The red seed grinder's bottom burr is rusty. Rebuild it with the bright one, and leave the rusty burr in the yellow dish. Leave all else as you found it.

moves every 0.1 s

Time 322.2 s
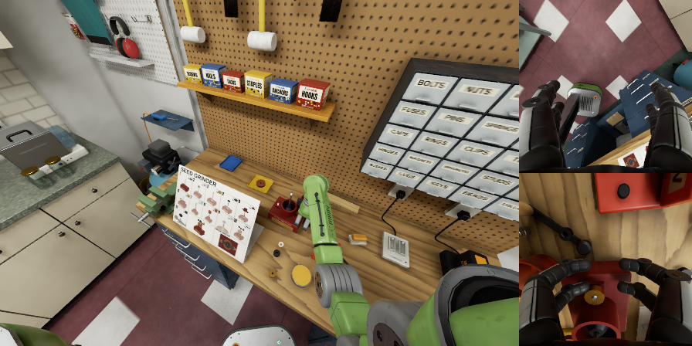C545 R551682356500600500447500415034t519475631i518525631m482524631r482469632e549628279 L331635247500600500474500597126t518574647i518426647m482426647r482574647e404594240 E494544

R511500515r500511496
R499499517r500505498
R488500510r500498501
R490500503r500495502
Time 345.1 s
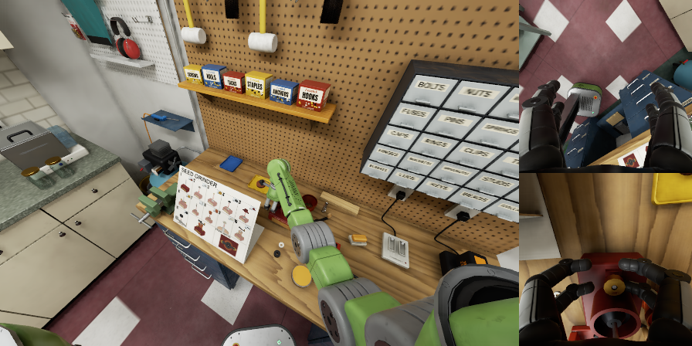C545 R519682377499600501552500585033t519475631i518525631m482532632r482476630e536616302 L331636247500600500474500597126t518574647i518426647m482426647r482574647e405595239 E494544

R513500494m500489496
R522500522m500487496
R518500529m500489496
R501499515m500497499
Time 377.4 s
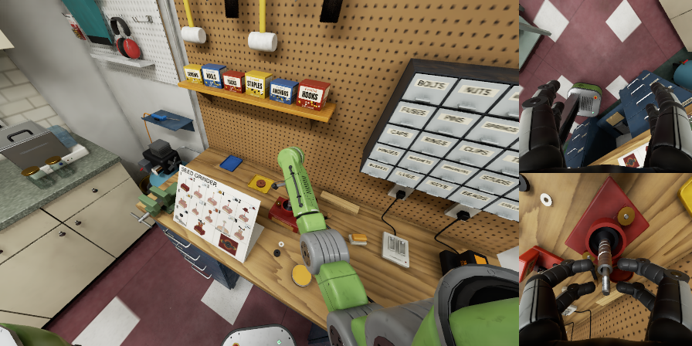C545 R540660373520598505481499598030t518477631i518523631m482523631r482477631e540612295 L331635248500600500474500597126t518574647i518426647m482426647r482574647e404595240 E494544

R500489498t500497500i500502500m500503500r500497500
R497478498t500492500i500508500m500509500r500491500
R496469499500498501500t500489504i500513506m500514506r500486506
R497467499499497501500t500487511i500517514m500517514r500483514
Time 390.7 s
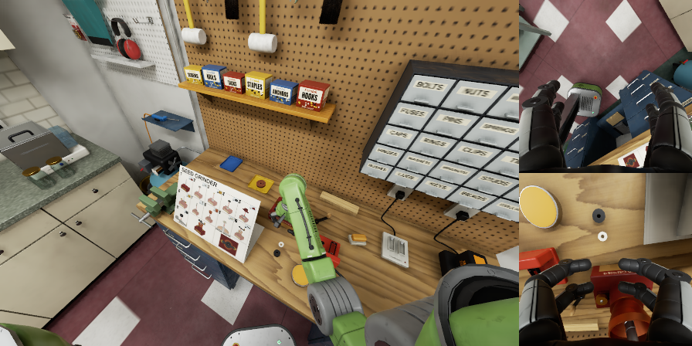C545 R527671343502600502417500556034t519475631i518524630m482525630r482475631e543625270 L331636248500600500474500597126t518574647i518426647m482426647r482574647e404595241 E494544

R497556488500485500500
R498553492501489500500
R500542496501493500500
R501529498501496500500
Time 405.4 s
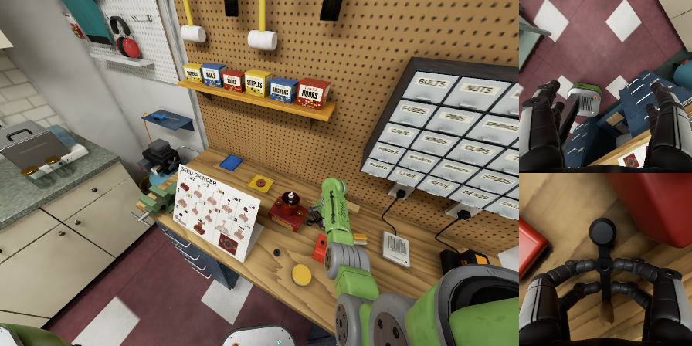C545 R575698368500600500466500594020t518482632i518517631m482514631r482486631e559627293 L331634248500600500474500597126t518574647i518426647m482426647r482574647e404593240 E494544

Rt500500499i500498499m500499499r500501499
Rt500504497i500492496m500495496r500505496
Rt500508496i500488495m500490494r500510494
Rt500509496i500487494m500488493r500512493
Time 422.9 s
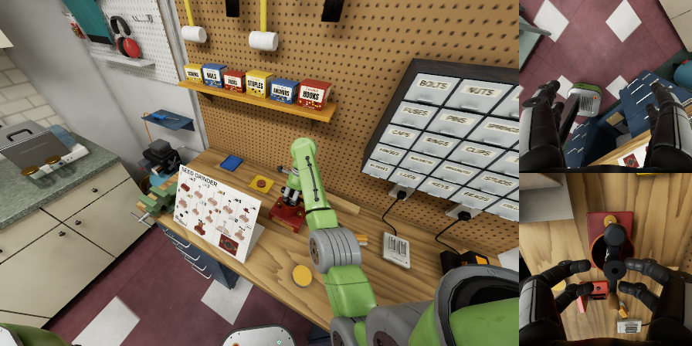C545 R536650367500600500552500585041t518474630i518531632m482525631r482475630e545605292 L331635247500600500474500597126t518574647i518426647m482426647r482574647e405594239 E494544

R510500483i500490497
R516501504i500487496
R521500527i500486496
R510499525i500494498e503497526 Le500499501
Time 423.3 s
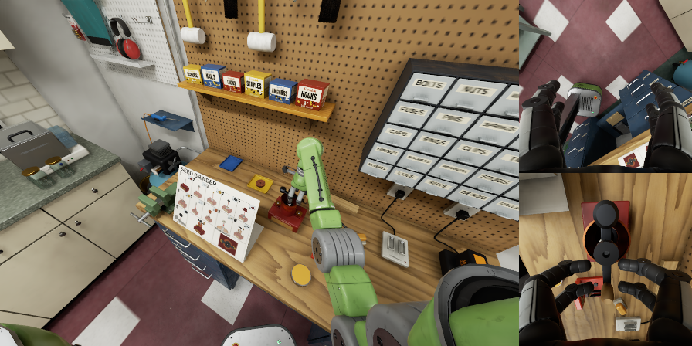C545 R542650370500600499553501585032t518474630i518522629m482525630r482475630e546605296 L331635248500600500474500597126t518574647i518426647m482426647r482574647e404594241 E494544

R494500510i500502501
R486500504t501504500i500504502
R489500507t501506500
R495500515t501506499
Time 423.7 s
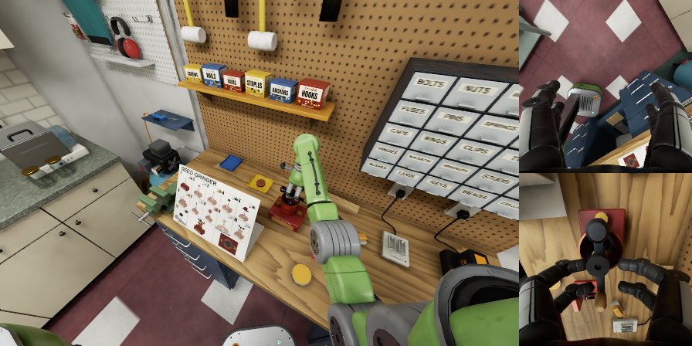C545 R539650373500600499552501585037t519471632i518524630m482525630r482475630e545604299 L331634248500600500474500597126t518574647i518426647m482426647r482574647e404593241 E494544

R497500516t500507498i500501500
R488500492t500508498
R480500465t500508498
R490499470t500502499
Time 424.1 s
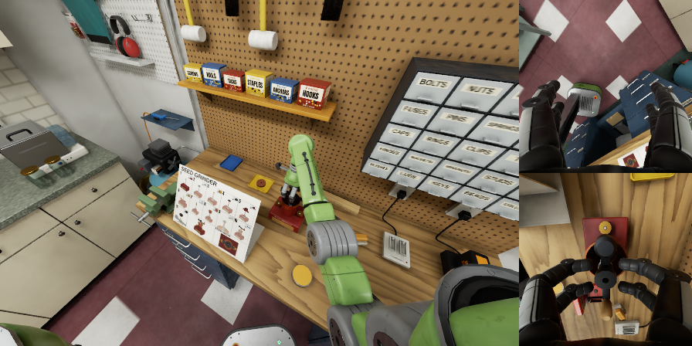C545 R533650369500600500552500585031t519478630i518525631m482525630r482475631e543604294 L331634248500600500474500597126t518574647i518426647m482426647r482574647e405593239 E494544

R508498489t500498500
R516500497t500496501
R517501494i500493498
R513501486i500491497
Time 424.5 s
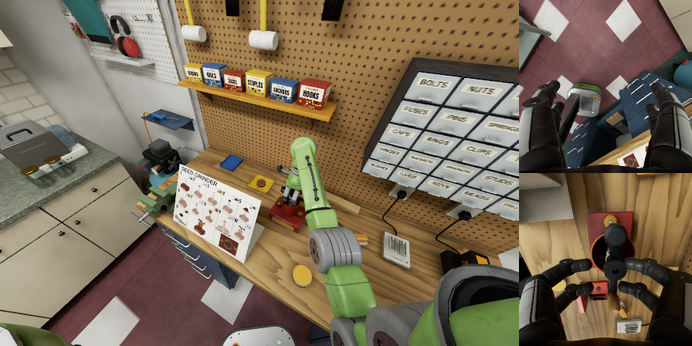C545 R536650367500600500552500585040t519476630i518532632m482525631r482475631e545605292 L331634247500600500474500597126t518574647i518426647m482426647r482574647e405593239 E494544

R511500483i500489497
R516500504i500487496
R521500527i500486496
R510499525i500494498
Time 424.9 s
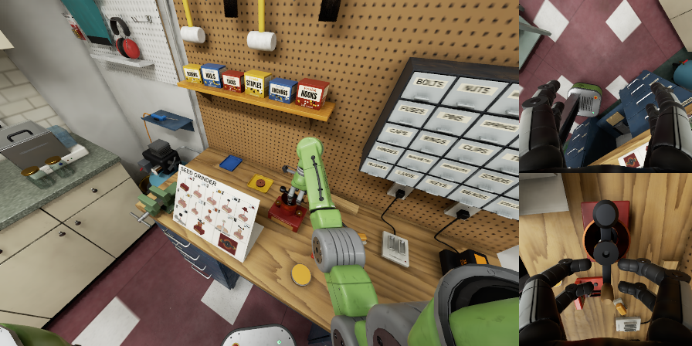C545 R542650370500600499553501585031t519475631i518522629m482525630r482475631e546604296 L331634248500600500474500597126t518574647i518426647m482426647r482574647e404593241 E494544

R494500510i500502501
R486500504i500504502
R488500508t500506498
R495500515t499506498i500502501
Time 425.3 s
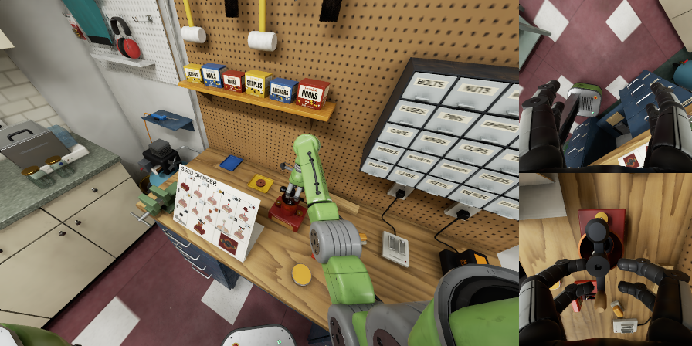C545 R539650373500600499552501585037t519471632i518524630m482525630r482475631e545603299 L331634248500600500474500597126t518574647i518426647m482426647r482574647e404593241 E494544

R498500516t499507498
R489500491t500508498i500501500e495507492 Le500499500
R480499465t500508497e492514469
R490499470t500503499
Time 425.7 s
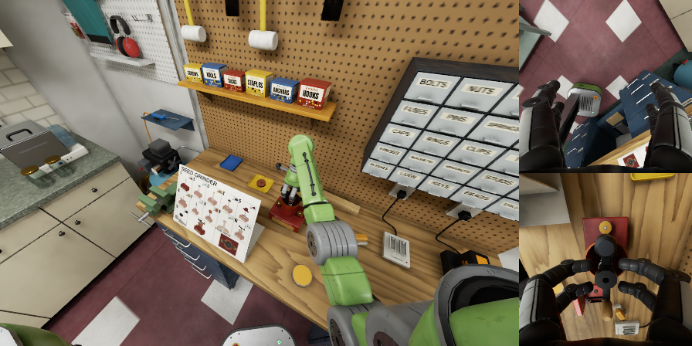C545 R535650372500600500552500585031t518477630i518525631m482525630r482474631e543605294 L331634248500600500474500597126t518574647i518426647m482426647r482574647e405593240 E494544

R508498490t500498501
R517501497t500497501i500495498
R517501494t500497501i500493498
R512500485i500491497
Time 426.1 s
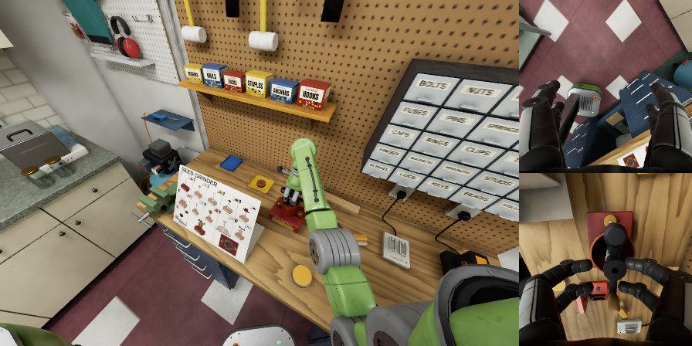C545 R537651367500600500552500585040t518476630i518532632m482525631r482475631e545606292 L331635247500600500474500597126t518574647i518426647m482426647r482574647e405593239 E494544

R510500483i500490497
R516500504i500487496
R521500527i500485495
R510499525i500493498
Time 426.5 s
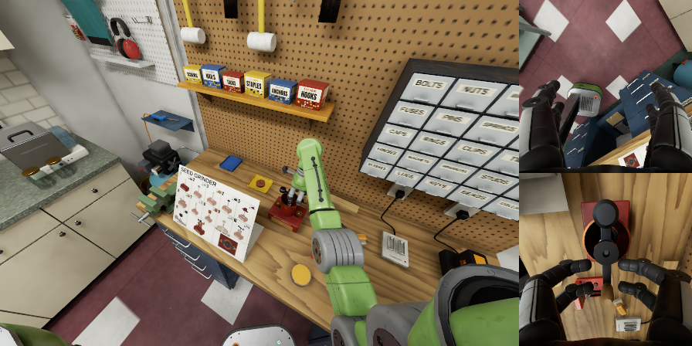C545 R542651370500600500553501585031t518475631i518522629m482525630r482475631e546606296 L331635248500600500474500597126t518574647i518426647m482426647r482574647e404593241 E494544

R494501510i500502501
R486500504i500505502
R488500508t501505499
R495500515t501506498
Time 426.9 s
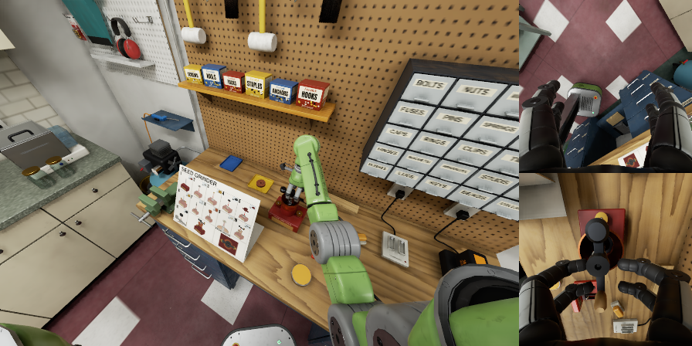C545 R539651373500600499552501585037t518471632i518524630m482525630r482475631e545605299 L331635248500600500474500597126t518574647i518426647m482426647r482574647e404593241 E494544

R497500516
R488500491t500508497
R480500465e492512469
R490499469t499502499
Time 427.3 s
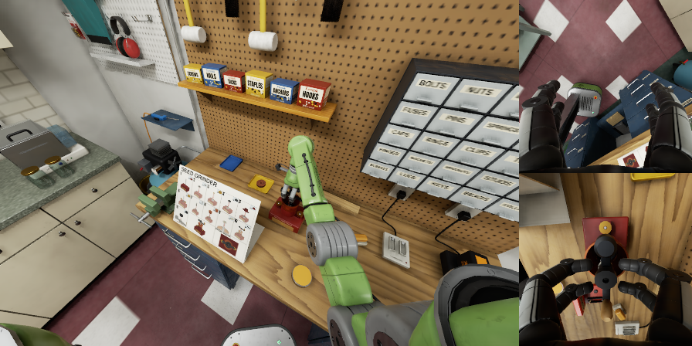C545 R533651369500600500552500585031t519478629i518525630m482525630r482475631e543606294 L331635247500600500474500597126t518574647i518426647m482426647r482574647e405593239 E494544

R508498490t500498501
R517500498
R517500495t500498501i500493498
R511500494i500491498
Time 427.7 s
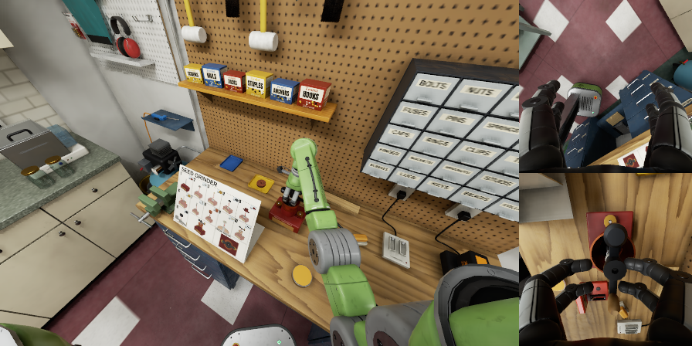C545 R537651367500600500552500585040t519476630i518532632m482525631r482475631e545606292 L331635247500600500474500597126t518574647i518426647m482426647r482574647e405593239 E494544

R506500495i500490497
Ri500489497
Ri500488496
Ri500487496
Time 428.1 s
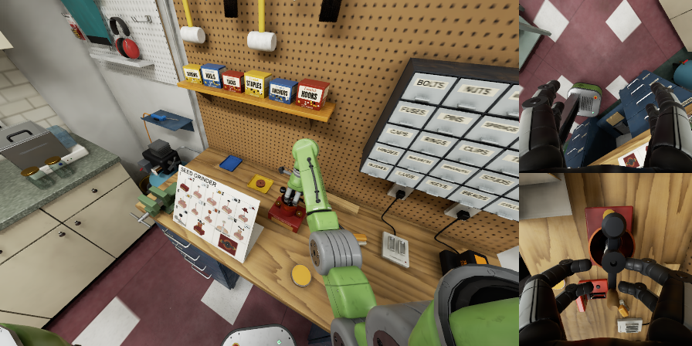C545 R537651367500600500553500585039t518475631i518530632m482525630r482475631e544606292 L331634247500600500474500597126t518574647i518426647m482426647r482574647e404593240 E494544

R500500495
R501500487i500486495
R505500488i500485495
R515500510i500483494
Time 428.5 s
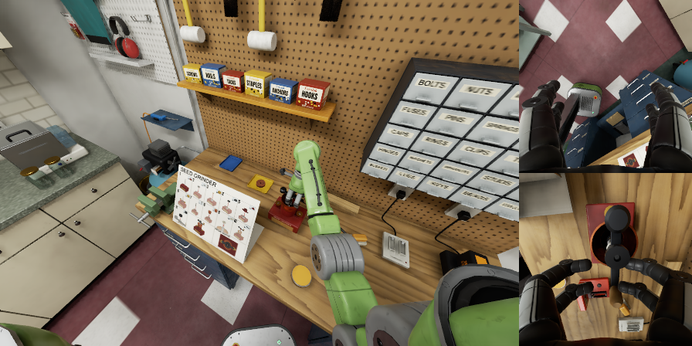C545 R539651364500600500553500585038t518475631i518530632m482525630r482475631e545607289 L331634247500600500474500597126t518574647i518426647m482426647r482574647e404593239 E494544

R519499527i500484494
R506498521i500493497
R492500507i500505502
R486501505i500509504
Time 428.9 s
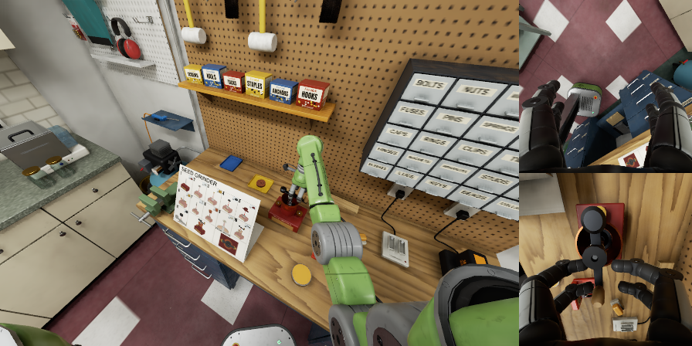C545 R541651372500600499552501585029t518471632i518516627m482525630r482475631e546605298 L331635248500600500474500597126t518574647i518426647m482426647r482574647e404593241 E494544

R490501510t500505499i500509504
R496500517t500505498i500505502
R496500512t500506498
R486500485t500508497
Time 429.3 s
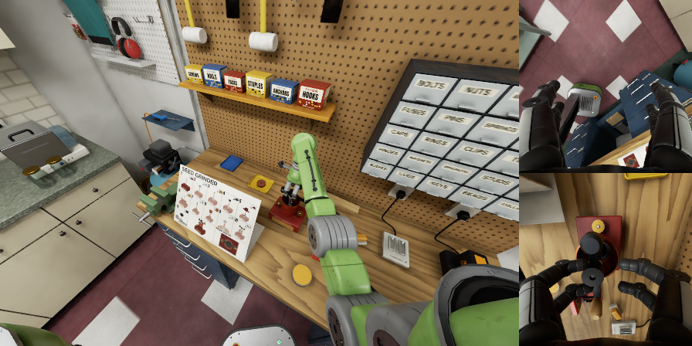C545 R538651376500600499552501585036t518472631i518524631m482525630r482475631e545603301 L331635248500600500474500597126t518574647i518426647m482426647r482574647e405593241 E494544

R481500464t500499500i500495498m500495498r500505498e493511467
R494499473t500498500i500501500m500499500r500501500e498509478
R510498492t500499500i500501500m500501500r500499500e504502497
R517500497t500501500r500498501e506500501
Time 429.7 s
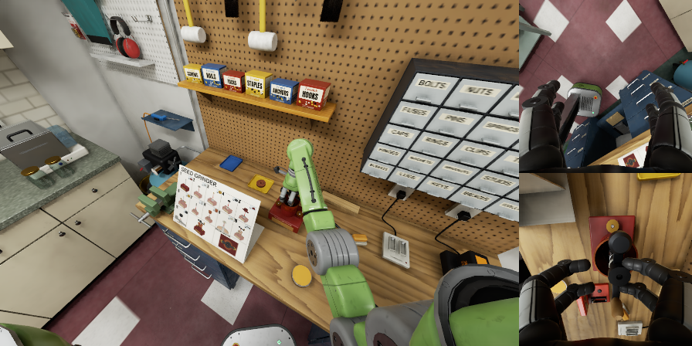C545 R534651368500600500552500585040t518474630i518530632m482525630r482476630e543606292 L331635247500600500474500597126t518574647i518426647m482426647r482574647e405593239 E494544

R516500492i500493498e506502495
R512500483e504505488
R511500486i500489497
R518501509i500486496
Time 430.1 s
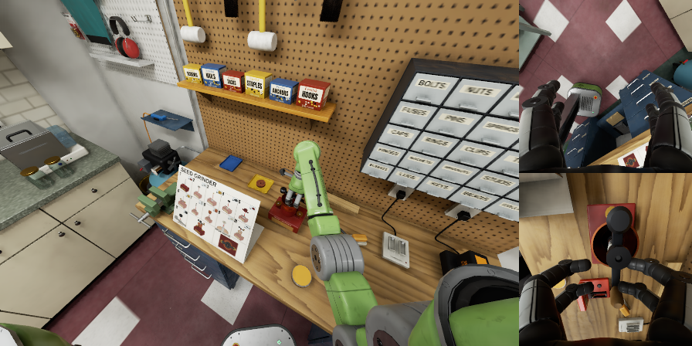C545 R539651364500600500553500585042t518475631i518532632m482525630r482475631e545608289 L331635247500600500474500597126t518574647i518426647m482426647r482574647e404593239 E494544

R520500529i500486496
R506499523i500495498
R491500508i500502501
R486500504t500505499i500505502
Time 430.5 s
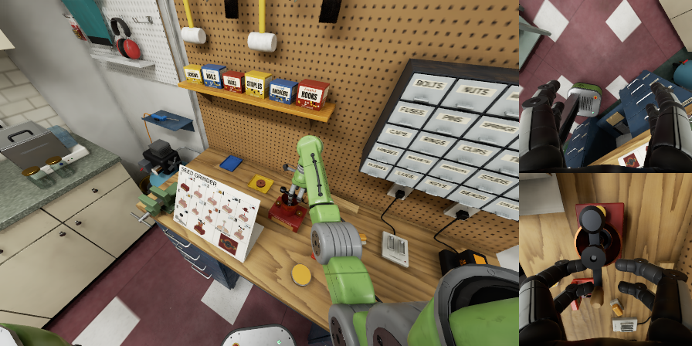C545 R541651372500600499552501585035t518470632i518521629m482525630r482475631e546606298 L331635248500600500474500597126t518574647i518426647m482426647r482574647e404594241 E494544

R490500508t500506499
R496500516t500507499
R496500512t500507498
R486500485t500509497
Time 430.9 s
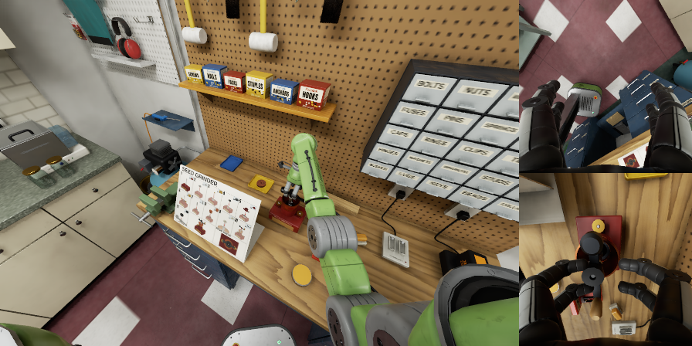C545 R538651376500600499552501585038t518471632i518525631m482525630r482475631e545604302 L331635248500600500474500597126t518574647i518426647m482426647r482574647e405594241 E494544

R480500464
R494499473t500501500
R511498492t500497501
R517500497i500494498m500497500
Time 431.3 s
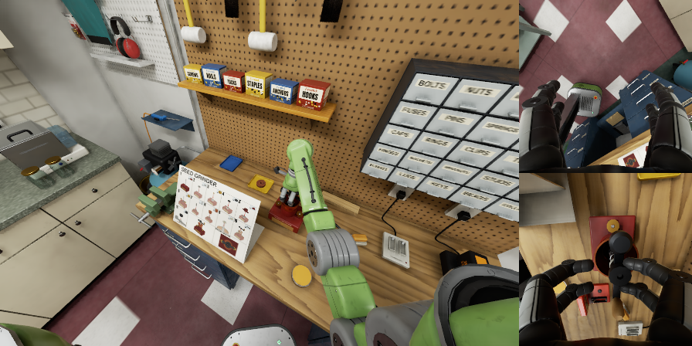C545 R534651367500600500552500585038t518478630i518531633m482526630r482475631e543606292 L331635247500600500474500597126t518574647i518426647m482426647r482574647e405593240 E494544

R516500492i500492497m500499500e505504496
R511500484i500490497e504507488
R511500487t500499500i500488496e503505491
R518500510i500485496
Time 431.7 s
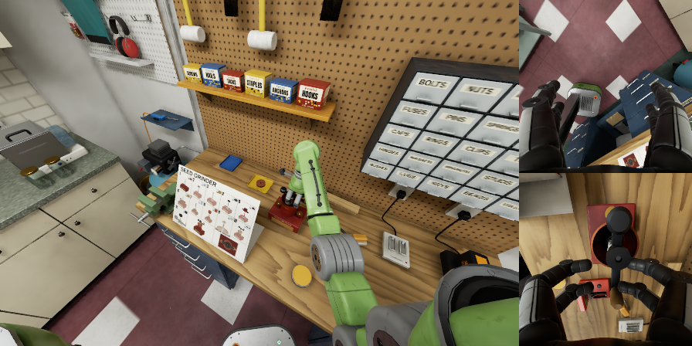C545 R538651364500600500553500585040t518475630i518532632m482525630r482475631e545607289 L331634247500600500474500597126t518574647i518426647m482426647r482574647e404593239 E494544

R520500528i500486496
R506499522i500496499
R491501507i500503501
R486500504t500504499i500505502
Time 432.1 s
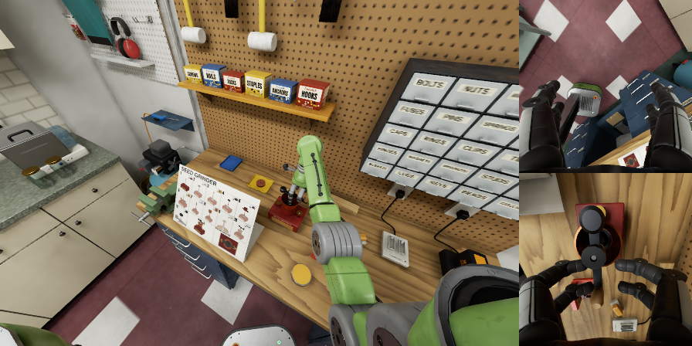C545 R541651372500600499552501585034t518471631i518521629m482525630r482475631e546605298 L331634248500600500474500597126t518574647i518426647m482426647r482574647e404593241 E494544

R490500509t500506499
R496500516
R496500512t501507498
R486500485t501509498i500501500
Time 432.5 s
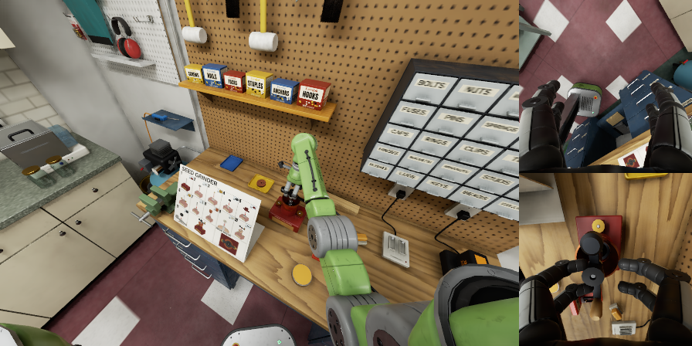C545 R538651376500600499552501585036t518472632i518524630m482525630r482475631e545604301 L331635248500600500474500597126t518574647i518426647m482426647r482574647e405593241 E494544

R480500464e493511467
R494499473t500501500e498509477
R510498492t500497500e504502497
R517500497i500494498e506500501
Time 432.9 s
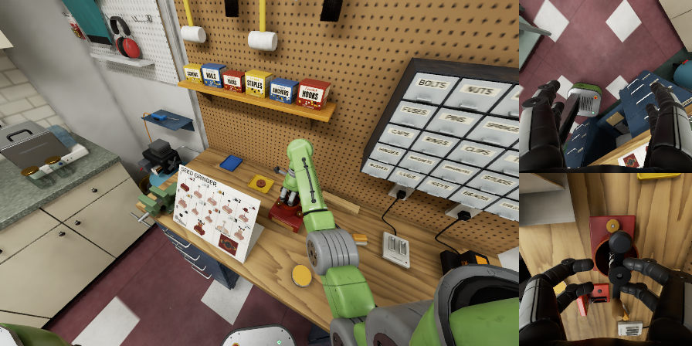C545 R533651367500600500552500585037t519478630i518531632m482526631r482475631e543606292 L331634247500600500474500597126t518574647i518426647m482426647r482574647e405593240 E494544

R516500493i500492498e506502495
R513501486i500491497e504503489
R511500486i500488497e503503490
R512500499i500487496e504501503
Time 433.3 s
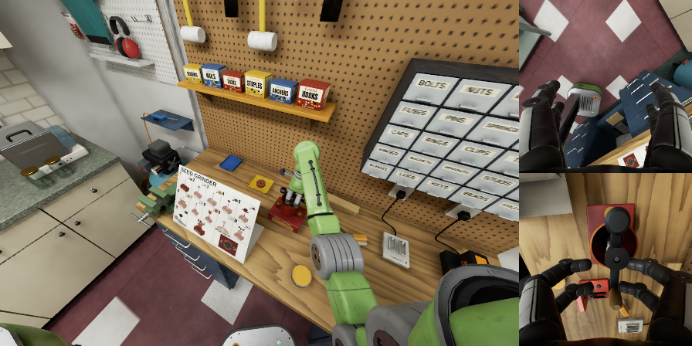C545 R539652364500600500553500585040t519475630i518531632m482525630r482475631e545608289 L331635247500600500474500597126t518574647i518426647m482426647r482574647e404593239 E494544

R510500512i500487496e503499516 Le499500501
R499499515i500492497
R491500510i500501501
R492500504i500505502
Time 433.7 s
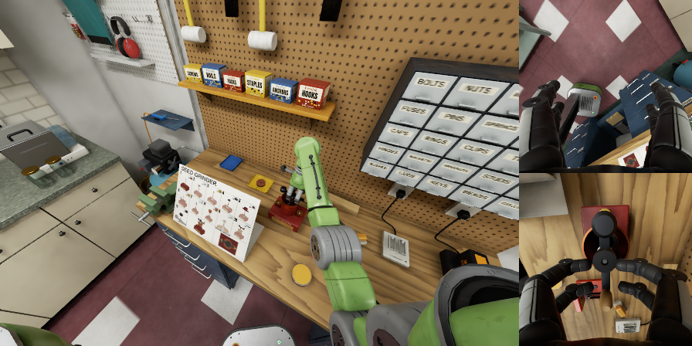C545 R540651370500600499553501585029t519475630i518520629m482525630r482475631e545606296 L331634248500600500474500597126t518574647i518426647m482426647r482574647e404592241 E494544

R498500499i500505502
hold
hold
hold
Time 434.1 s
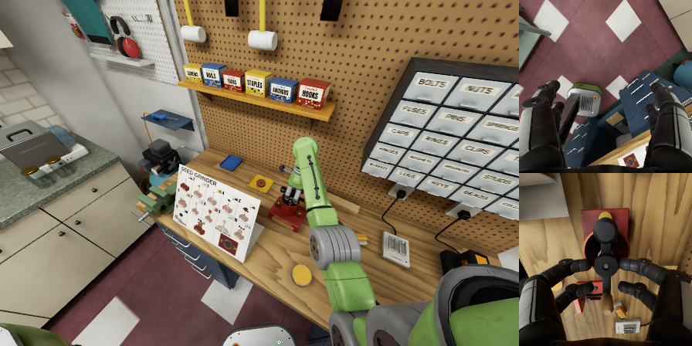C545 R538651370500600500553500585034t519475630i518525631m482525630r482475631e545606295 L331634248500600500474500597126t518574647i518426647m482426647r482574647e405592240 E494544

hold
hold
hold
hold
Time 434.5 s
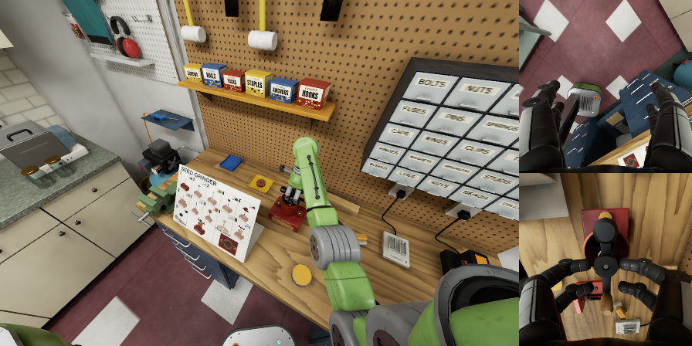C545 R538651370500600500553500585034t519475630i518525631m482525630r482475631e545606295 L331634248500600500474500597126t518574647i518426647m482426647r482574647e405592240 E494544

hold
R495499506
R489499510501500500500
R486499499
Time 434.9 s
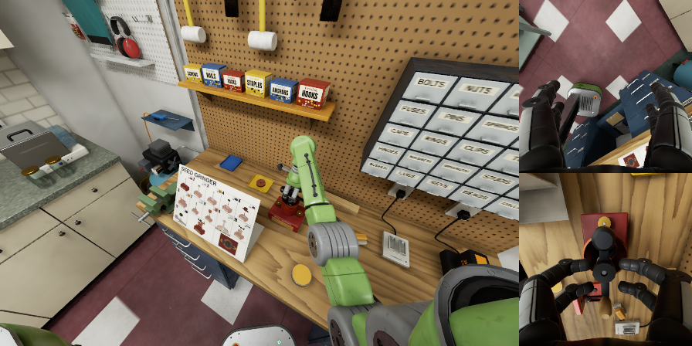C545 R536651372500600500553500585034t519475630i518525631m482525630r482475631e543605298 L331634248500600500474500597126t518574647i518426647m482426647r482574647e404593240 E494544

R488500485
R499499486
R511498495
R516499497i500498499
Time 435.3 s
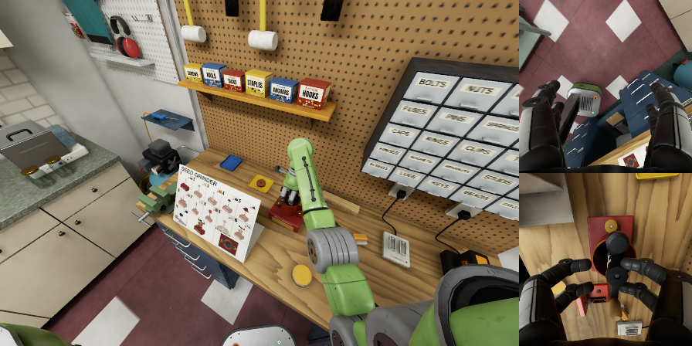C545 R534651369500600501552499585037t519475630i518528632m482526630r482475631e544606293 L331634248500600500474500597126t518574647i518426647m482426647r482574647e405592240 E494544

R516500494i500496498
R513500488i500495498
R511500486i500494498
R511500496i500492498
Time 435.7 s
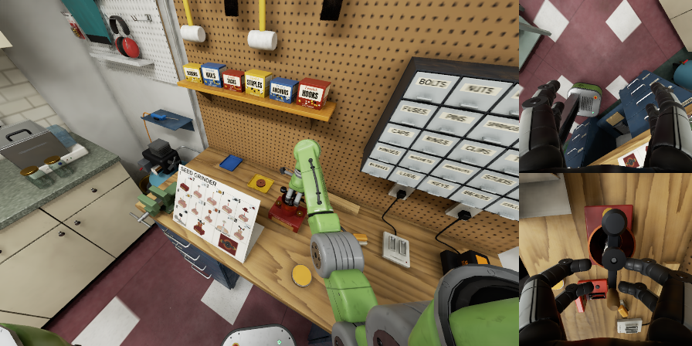C545 R539651365500600501553500585038t519475630i518529632m482525630r482475631e545607290 L331634247500600500474500597126t518574647i518426647m482426647r482574647e404592239 E494544

R510499509i500492498
R501499513
R492500510i500501500
R492501504
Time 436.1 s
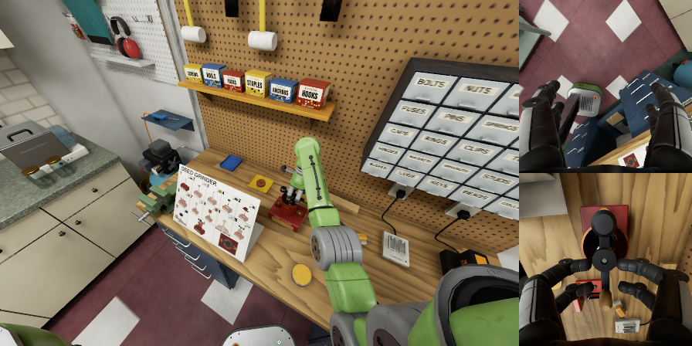C545 R539651370500600500553500585031t519475630i518522630m482525630r482475631e545605295 L331634248500600500474500597126t518574647i518426647m482426647r482574647e405593240 E494544

Ri500503501
hold
hold
hold
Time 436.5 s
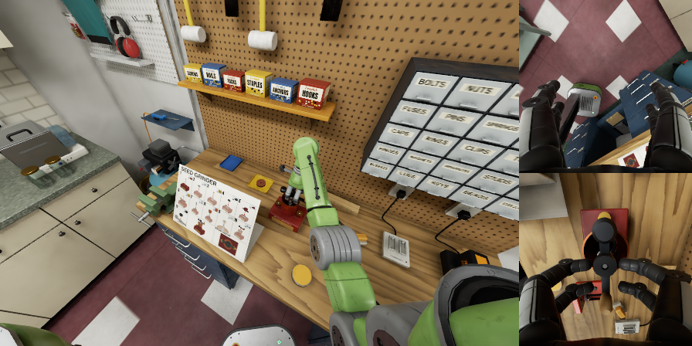C545 R538651370500600500553500585034t519475630i518525631m482525630r482475631e545605295 L331634248500600500474500597126t518574647i518426647m482426647r482574647e405592240 E494544

hold
hold
R501499499
hold
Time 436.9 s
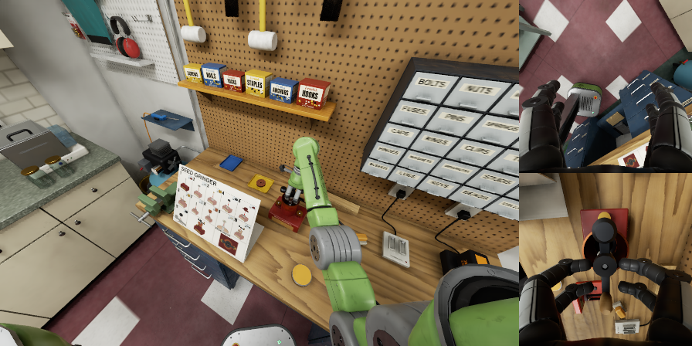C545 R538651370500600500553500585034t519475630i518525631m482525630r482475631e545605294 L331634248500600500474500597126t518574647i518426647m482426647r482574647e405592240 E494544

hold
hold
R502500499500493500500
R502500501500486500500
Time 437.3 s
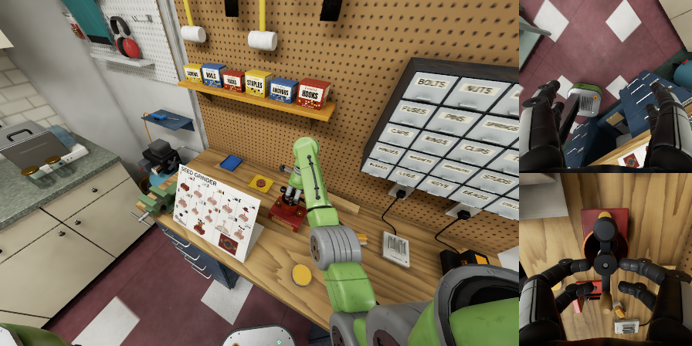C545 R539651370500600500550500587034t519475630i518525631m482525630r482475631e545606295 L331634248500600500474500597126t518574647i518426647m482426647r482574647e405593240 E494544

R502500502500483500500
R502500502500483501500
R502499501500482501500
R502499501500483500500
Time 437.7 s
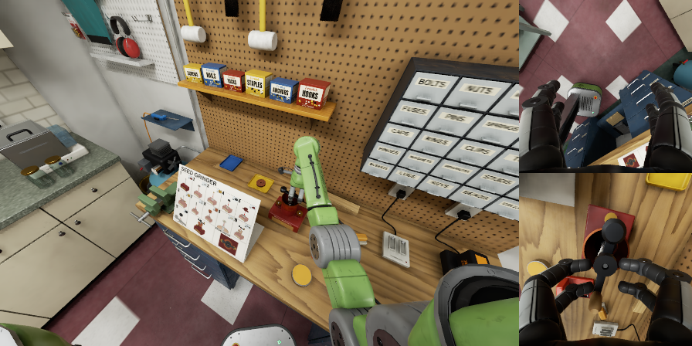C545 R539651371499600500526500596034t519475630i518525631m482525630r482475631e545606296 L331634248500600500474500597126t518574647i518426647m482426647r482574647e405592240 E494544

R502499500500490500500
hold
R501500499
R501500499500500500500t499502501i500497500m500497500r500503500
Rt499505501i500495500m500495500r500505500
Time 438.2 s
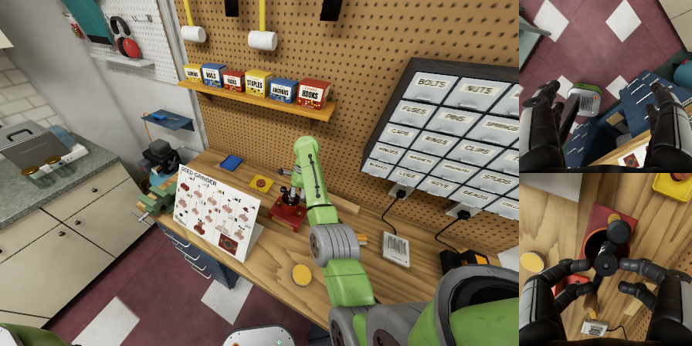C545 R539651371500600500518500598033t519476630i518525631m482525630r482476631e545606296 L331634248500600500474500597126t518574647i518426647m482426647r482574647e405593240 E494544

Ri500495500m500495500r500505500
Rt500503500i500498500m500495500r500505500
Rt500498500i500501500m500495500r500505500
Rm500495500r500505500
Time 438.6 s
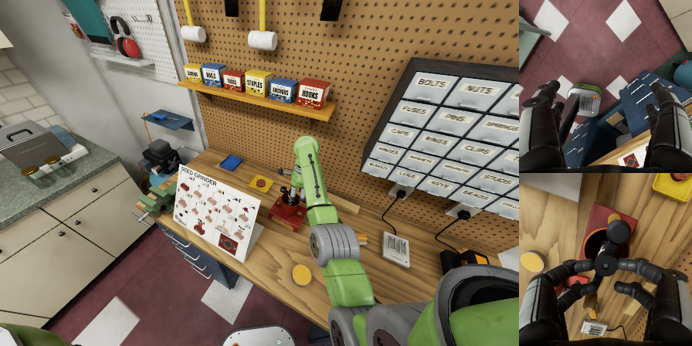C545 R539651371500600500518500598027t518479631i518522631m482519630r482482631e545606296 L331634248500600500474500597126t518574647i518426647m482426647r482574647e405592240 E494544

Rm500495500r500505500
Rm500495500r500505500
Rm500495500r500505500
Rm500495500r500505500
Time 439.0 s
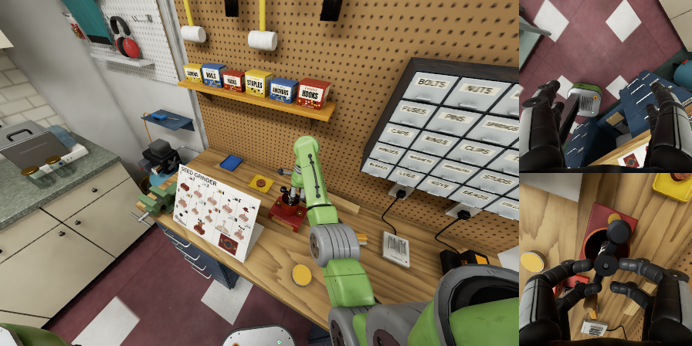C545 R539651371500600500518500598030t518477631i518523631m482513630r482488631e545606296 L331634248500600500474500597126t518574647i518426647m482426647r482574647e405592240 E494544

Rm500495500r500505500
Rm500495500r500505500
Rm500495500r500505500
Rt500506498i500495498m500497498r500504498
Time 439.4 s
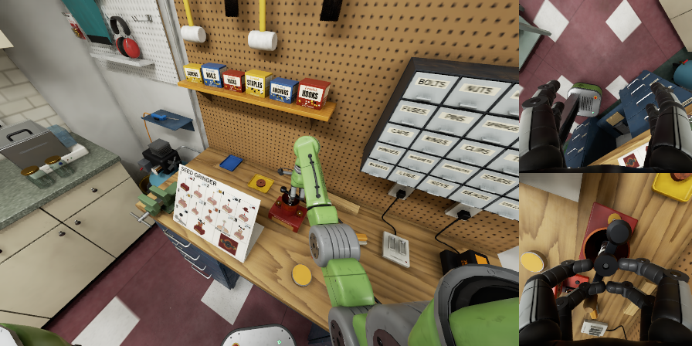C545 R539651371500600500518500598030t518477631i518523631m482508631r482493631e545606296 L331634248500600500474500597126t518574647i518426647m482426647r482574647e405592240 E494544

Rt500512495i500485493m500489492r500512492
Rt500517492i500478488m500481486r500519485
R501499499500501500500t500516491i500476486m500480485r500520484
R501499498500507500500t501516491m500479486r500520485
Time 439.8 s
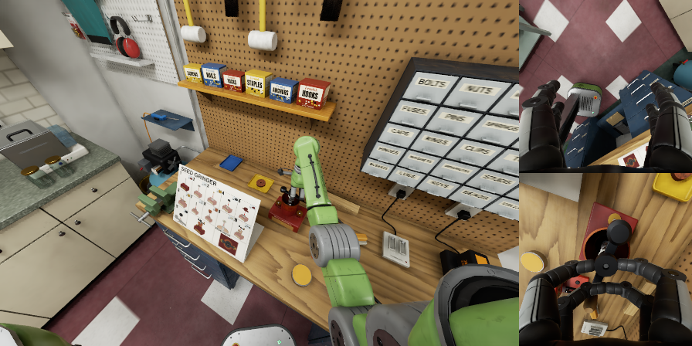C545 R539651371500600500518500598023t518482630i518521630m482506629r482495629e545606296 L331634248500600500474500597126t518574647i518426647m482426647r482574647e405592240 E494544

R500499497500514500500i500476487
R500499497500517500500m500480486
R500499497500518500500r500521485
R500499497501518500500
